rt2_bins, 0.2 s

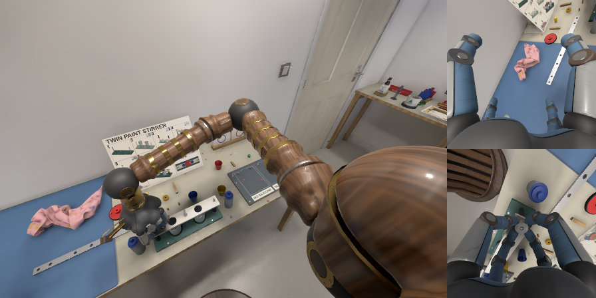R 472 67 117, 0 0 -100, 95 -30 0, 29, tips 0 -25 179, 25 0 179, 0 24 178, -23 -1 178. L 556 536 310, 66 -53 -54, -56 -82 12, 195, tips 0 110 179, 110 0 179, 0 -110 179, -110 0 179. Base. Camera 108 -36 773, 64 -35 -68, -48 -88 0

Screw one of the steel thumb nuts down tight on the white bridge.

0 128 127 128 128 128 201 205 128 125 128 131 129 128 128 131 128 125 128 128 128 128 128 128 128 128 0 128 128 128 128 128 128 128 128 128 128 128 128 128 128 128
